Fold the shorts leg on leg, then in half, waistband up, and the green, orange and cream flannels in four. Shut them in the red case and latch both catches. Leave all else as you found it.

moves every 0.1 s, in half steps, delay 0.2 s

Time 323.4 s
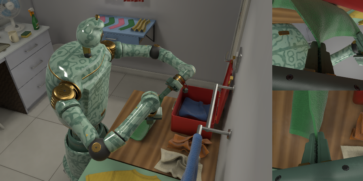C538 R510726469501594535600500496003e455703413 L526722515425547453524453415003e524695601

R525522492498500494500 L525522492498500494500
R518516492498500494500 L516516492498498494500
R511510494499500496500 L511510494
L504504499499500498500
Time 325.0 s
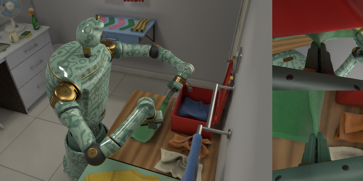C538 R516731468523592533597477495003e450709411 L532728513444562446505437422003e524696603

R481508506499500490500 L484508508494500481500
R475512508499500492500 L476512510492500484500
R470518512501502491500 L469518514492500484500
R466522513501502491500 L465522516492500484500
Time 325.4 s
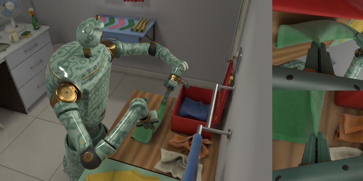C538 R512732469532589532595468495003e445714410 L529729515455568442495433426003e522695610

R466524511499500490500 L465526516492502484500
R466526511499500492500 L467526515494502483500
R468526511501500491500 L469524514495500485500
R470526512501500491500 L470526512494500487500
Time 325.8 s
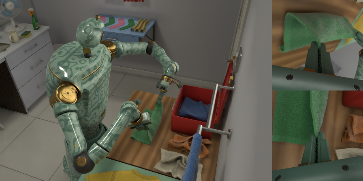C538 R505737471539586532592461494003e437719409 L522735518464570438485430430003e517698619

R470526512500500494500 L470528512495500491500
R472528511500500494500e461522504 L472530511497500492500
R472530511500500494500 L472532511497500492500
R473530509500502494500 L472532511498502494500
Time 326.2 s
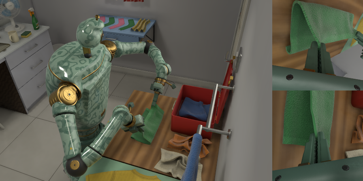C538 R499743474544584533589456494003e428723408 L516741521470570436479429432003e513700625

R475526508500502494500 L478528509498502494500
R482520508500500494500 L485520507498500494500
R489512506 L489514506498500494500
R494504502499500498500 L494506502
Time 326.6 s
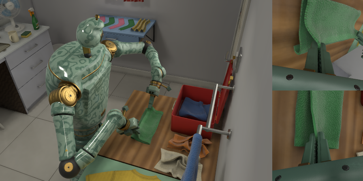C538 R493749476548582532587451493003e419727409 L511748523473571435476429434003e510702629

R498502501
hold
hold
hold
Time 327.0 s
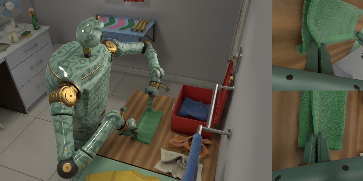C538 R492751476549581532586450493003e417728409 L510749523474571434474429434003e509703630

L498500501
R496502501502500499500 L496502501
R492504503503500501500 L495504504
R491506503503498503500 L491508505
R487508504504498505500 L487510506
R485510505504500507500 L487512504
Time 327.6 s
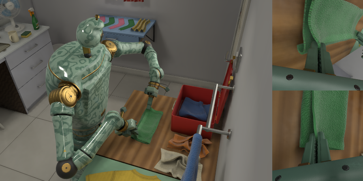C538 R491751477548581533587451493003e416728409 L509750523474571434474429434003e509703630

R485510505506500506500 L487510504
R488508502506498506500 L489508504
R492506501504498505510 L493506504500500500510
R496502501503498503505 L497502503500500500505
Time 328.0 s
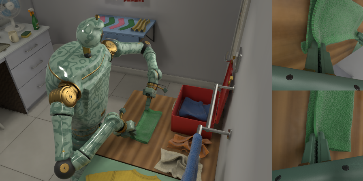C538 R488754477544582537589456492003e414728409 L507752524474571434475429434003e508704631

L499500503500500500505
R499498498500500500506
L500498500
hold
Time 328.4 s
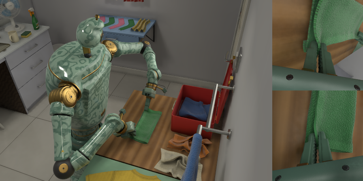C538 R488754477542582539590458492007e413728409 L506753525474571434475429434013e507704632

hold
hold
R495496497 L503498508
R491492492500500500503 L505496515500500500503
R485488488 L508492523
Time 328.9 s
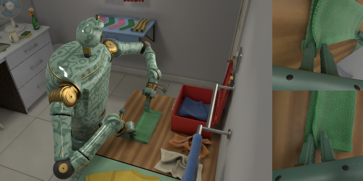C538 R488754477542582539590458492012e413728409 L506753525474571434475429434012e507704632

R482484483500500500503 L509490527
R483482480 L509488528
R486480477501502502505 L508486525501500497507
R493474473498506507500 L510480518508498493500
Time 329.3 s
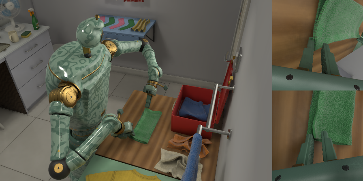C538 R485751474542582539590458492016e410725406 L508751530474571434475429434015e505702636

R498468469496512512505 L510476511517498488506
R503462465496516512500 L509468510521498487500
R506458462496518512504 L511462507521498487507
R510458461496516514500 L510462505518498486500
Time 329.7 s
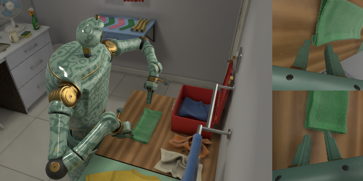C538 R483745468540585535592463486026e409719403 L510746534480578440471437428028e504698638

R515458461496514512504 L509464501518498486506
R515460461496514512500 L507464496521498487500e532472468
R515464457496514512504 L503464491523498486506e537468460
R518464454496514512500 L502462487522498484500e538466450
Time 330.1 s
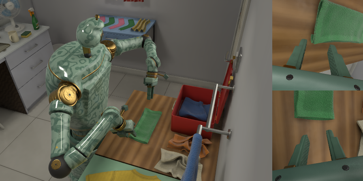C538 R486736459535590527593471476034e415713400 L512738535490587452467452419041e508693634

R518464454497514509504 L501464483522498484507
R518466458497514509500 L501466483520498485500
R517470463497512509503 L499470484518498486506
R514478472496510508500 L498478488517498488500
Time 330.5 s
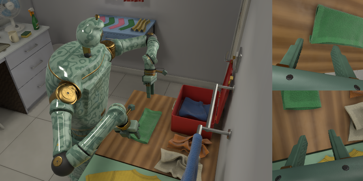C538 R490728449530593521592478466042e420706398 L513730532502595468464471412054e517685623

R509486482496508508500 L499484492514498491500
R503492491
R501498497500502500500 L499498498501500497500
hold
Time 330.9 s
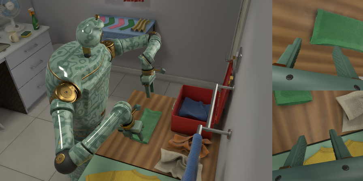C538 R493724443525595518590483461045e424702398 L513726529510597479463484408060e522678612

L498498501
hold
L500500500500506500500
R499500503 L499500498500512500497
R502502506501500502500 L499502496500514500500
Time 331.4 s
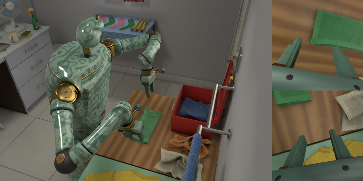C538 R493724443525595518590483460045e424702397 L513726529510597479463484408060e522678612

R503502508 L499502496499516498500
R503502509501500502500 L498504494501516497500
R504504511501498502500e515512506 L498504494501516497500
R504506513 L499504492499518498500
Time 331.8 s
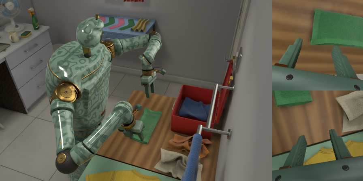C538 R493724444525595518590484460045e425702398 L513726529509597478453485413057e522678612

R505506515503500501500 L499504492499520498497
R506506517503500501500 L499506490499520498500
R506510517 L501506489501520497500
R508510518501500502500 L500508487501522497500
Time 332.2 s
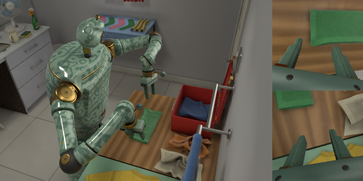C538 R495725447523595519591486461045e428704399 L513728527507597478441486420055e523678610

R509510520503498503500 L500508487499524496497
R509510520 L500510487499524496500
R508510523501500502500 L500510487499524498500
R508512523501500502500 L499510485501524497500
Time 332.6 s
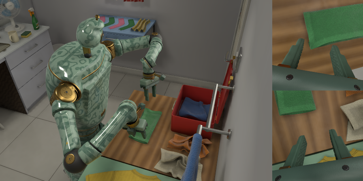C538 R497728451521595521591488461045e432706401 L513729524505597477428488431051e524679608

R510514524503498501500 L502510487501526496500
R509514522503498501500 L502512487499528496500
R508514523503500503500 L502512487499528498497
R508514525 L502512487501528497500
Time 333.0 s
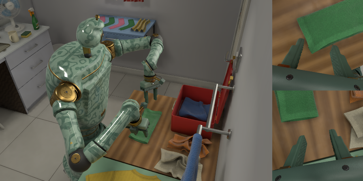C538 R499731456520596522592490461045e436708403 L513732521503597477416490446051e524679605

R509516522501498502500 L501514485501530496500
R509516522503498503500 L504514486501530496500
R509516522 L504514488499530496497
R509518520503500501500 L504514488499532496500
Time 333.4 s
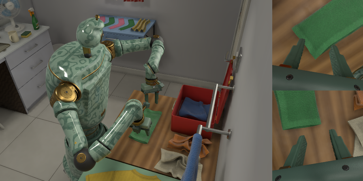C538 R501735461518596523592492462045e440710406 L514735518500597477406492467048e525680602

R509518520 L503516489501532496500
R509518520501498504500 L504518488501534496500
R507520521503498503500 L505518490501534496500
R509526520503500501500e508522516 L510522491501528497500
